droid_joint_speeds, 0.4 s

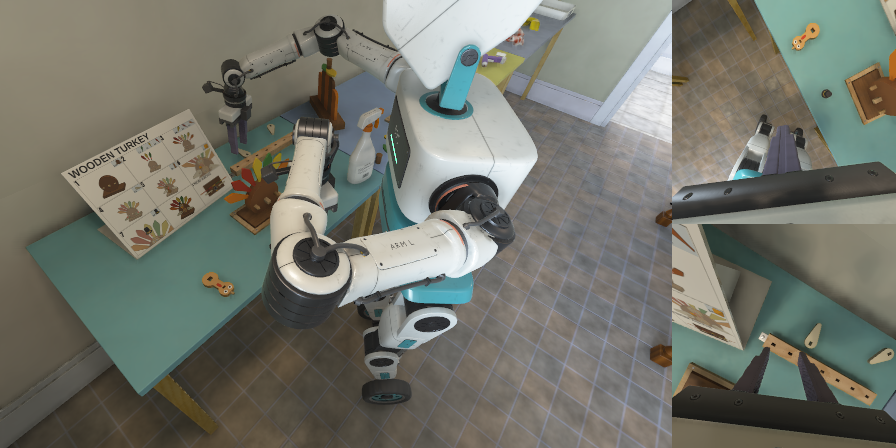R joints 101 43 -125 65 -74 66 36, 584 -392 102, 8 -4 -100, -31 -95 1, 52. L joints 107 31 -94 126 -76 85 -57, 317 84 224, 0 0 -100, 50 -87 0, 0. Torso joints 401. Base. Camera 306 578 820, -6 -65 -75, -100 1 7

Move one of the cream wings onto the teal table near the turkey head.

[-0.23, 0.25, 0.01, 0.03, -0.35, -0.39, 0.57, 0.59, 0.00, 0.00, 0.00, 0.00, 0.00, 0.00, 0.00, 1.00, 0.001, 0.000, 0.000, 0.000]
